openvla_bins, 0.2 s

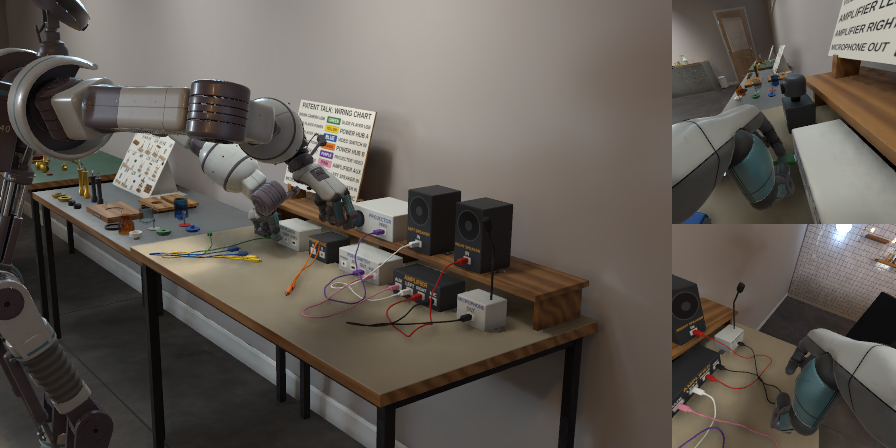R 8 9 2038, 21 90 39, 58 21 -79, 20, tips 24 30 133, 25 86 135, 9 54 93. L -211 48 2728, 23 79 57, 66 30 -69, 3, tips 24 -40 133, 27 -72 136, 9 -56 78. Base. Camera 1571, 0 -97 -26

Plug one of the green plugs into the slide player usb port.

128 128 128 128 128 128 43 128 128 128 128 128 128 128 128 128 130 128 129 118 130 120 0 128 128 128 128 128 128 128 128 128 128 128 128
